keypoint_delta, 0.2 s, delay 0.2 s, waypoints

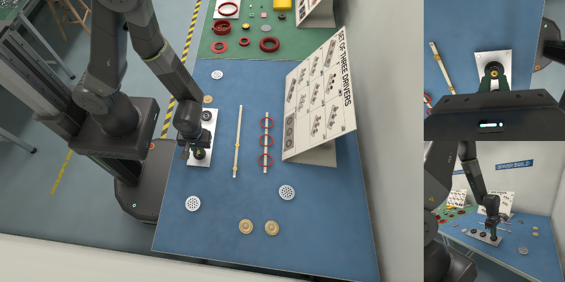R -123 791 387, 0 100 0, -99 0 13, 15. Base. Camera 840, -8 88 47, 100 9 0

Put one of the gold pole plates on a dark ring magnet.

R501503500493500502504500500 B500500500
